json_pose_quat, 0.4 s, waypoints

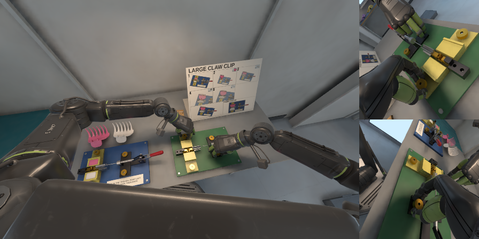R 293 -164 37, 1 1 -100, -7 100 1, 19, tips 14 28 125, 24 59 126, 7 65 126, -10 43 56, -22 42 51. L 375 4 38, 0 1 -100, 9 100 1, 20, tips 16 -28 124, 24 -64 126, 5 -64 125, -10 -43 56, -22 -41 51. Base. Head 5 56. Camera 92 5 611, 56 5 -83, 9 -100 0
{"right": {"position": [0.293, -0.164, 0.037], "rotation": [0.005, -0.037, 0.999, 0.006], "gripper": 0.019, "thumb": [0.014, 0.028, 0.125], "index": [0.024, 0.059, 0.126], "middle": [0.007, 0.065, 0.126], "ring": [-0.010, 0.043, 0.056], "little": [-0.022, 0.042, 0.051]}, "left": {"position": [0.375, 0.004, 0.038], "rotation": [0.000, -0.043, -0.999, -0.003], "gripper": 0.020, "thumb": [0.016, -0.028, 0.124], "index": [0.024, -0.064, 0.126], "middle": [0.005, -0.064, 0.125], "ring": [-0.010, -0.043, 0.056], "little": [-0.022, -0.041, 0.051]}, "base": [0.000, 0.000, 0.000], "head": [0.086, 0.978]}

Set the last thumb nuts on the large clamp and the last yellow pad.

{"right": {"position": [0.297, -0.163, 0.038], "rotation": [-0.006, -0.345, 0.939, 0.007], "gripper": 0.073, "thumb": [0.015, 0.001, 0.125], "index": [0.024, 0.097, 0.124], "middle": [0.006, 0.094, 0.125], "ring": [-0.010, 0.041, 0.063], "little": [-0.021, 0.040, 0.056]}, "left": {"position": [0.376, 0.004, 0.037], "rotation": [-0.003, 0.140, -0.990, 0.000], "gripper": 0.071, "thumb": [0.015, -0.001, 0.124], "index": [0.024, -0.093, 0.126], "middle": [0.006, -0.091, 0.126], "ring": [-0.010, -0.040, 0.061], "little": [-0.022, -0.040, 0.055]}}
